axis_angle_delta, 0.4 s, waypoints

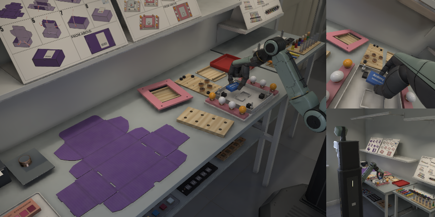R 71 -533 866, 20 -5 -98, -19 -98 1, 19, tips 19 32 148, 20 85 150, 8 54 76, -13 52 67. Base. Camera 1216 152 1623, -57 -59 -57, -71 71 -2

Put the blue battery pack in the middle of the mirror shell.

position: -0.7 3.5 -0.6; rotation: 0.05 -0.02 1.00 11.2; gripper: 0.4; thumb: 0.1 1.5 -0.4; index: 0.2 -1.4 -0.3; middle: 0.0 -0.1 0.1; ring: 0.0 -0.1 0.0
base: 0.0 0.0 0.0
